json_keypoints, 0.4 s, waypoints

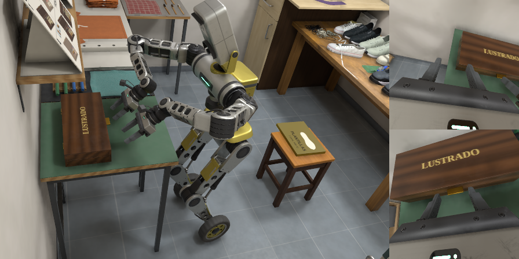R 486 -143 908, 71 -13 -69, -18 -98 0, 66. L 514 96 981, 77 -14 -62, -18 -98 0, 60. Base. Camera 885 1103 1965, -43 -63 -65, -88 46 14
{"right": {"points": [401.0, -128.2, 991.1, 493.9, -101.1, 908.1, 478.8, -185.7, 908.2]}, "left": {"points": [422.0, 112.3, 1056.3, 507.3, 56.6, 981.4, 521.4, 135.2, 981.6]}, "base": [0.0, 0.0, 0.000]}

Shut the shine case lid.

{"right": {"points": [376.7, -123.5, 1041.2, 469.5, -96.4, 958.0, 454.5, -181.0, 958.1]}, "left": {"points": [422.2, 112.1, 1056.4, 507.5, 56.4, 981.5, 521.6, 135.1, 981.8]}}
